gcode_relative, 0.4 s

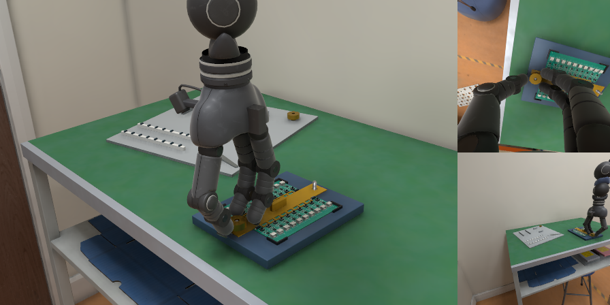R 684 -283 824, 0 0 -100, 93 37 0, 22, tips 0 -22 176, 15 22 178, -15 21 178. Camera 390 -819 1189, 43 80 -41, 87 -50 -5

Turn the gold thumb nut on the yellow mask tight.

G91 G1 X2.0 Y-1.5 Z-0.2 A0.1 B0.2 C40.8 S22.9
M100 (thumb) 0.0 -1.1 0.0
